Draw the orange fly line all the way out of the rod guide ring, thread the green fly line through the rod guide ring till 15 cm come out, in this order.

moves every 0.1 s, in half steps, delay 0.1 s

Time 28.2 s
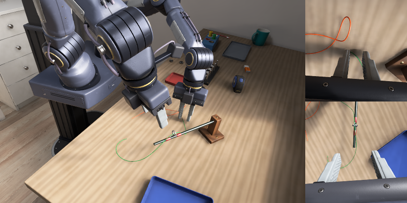C540 R507588342527594520559500419055e440508385 L538634389493598484592500461022e516550468

L500490502
L500476502
L498458502500500500506
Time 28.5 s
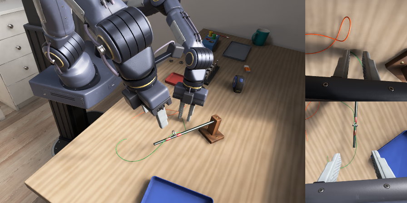C540 R507588342527594520559500419055e440508385 L538633389493598484592500461022e516549468

L497444504
L497426506500500500524
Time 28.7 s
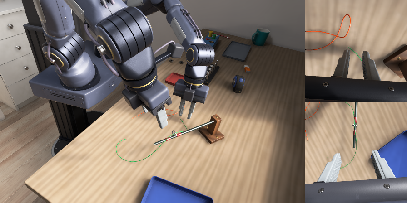C540 R507588342527594520559500419055e440508385 L538628389493599484592500461022e515546469

L495412507
L492410509500500500520
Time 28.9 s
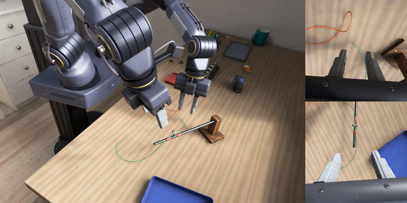C540 R507588342527594520559500419055e440508385 L538619389493599484592500461046e513542470

L494418509
L497434508500500500506
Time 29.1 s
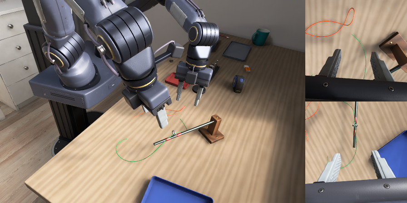C540 R507588342527594520559500419055e440508385 L537610390493598484592500461061e512539472

L497454506
L497472506
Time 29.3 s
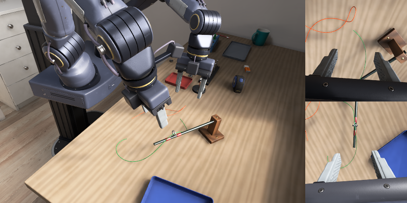C540 R507588342527594520559500419055e440508385 L537603391493598484592500461066e511537472

L497488504
hold
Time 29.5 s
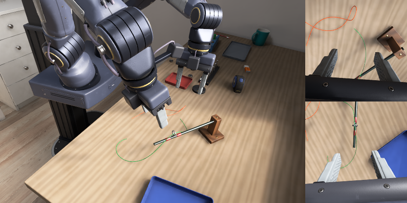C540 R507588342527594520559500419055e440508385 L537601391493599484592500461066e510536473

hold
hold
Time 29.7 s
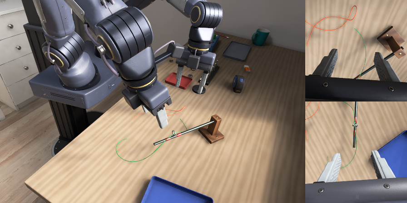C540 R507588342527594520559500419055e440508385 L537601391493599484592500461066e510537472

hold
hold
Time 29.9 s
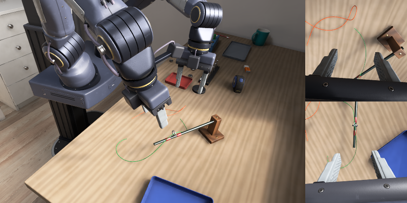C540 R507588342527594520559500419055e440508385 L537601391493599484592500461066e510537472

hold
hold
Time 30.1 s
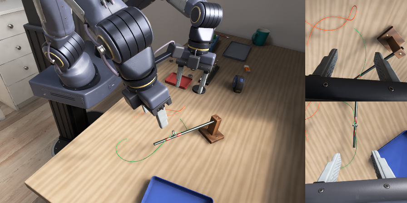C540 R507588342527594520559500419055e440508385 L537601391493599484592500461066e510537472

hold
hold
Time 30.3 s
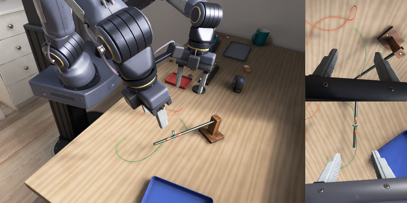C540 R507588342527594520559500419055e440508385 L537601391493599484592500461066e510537472

done
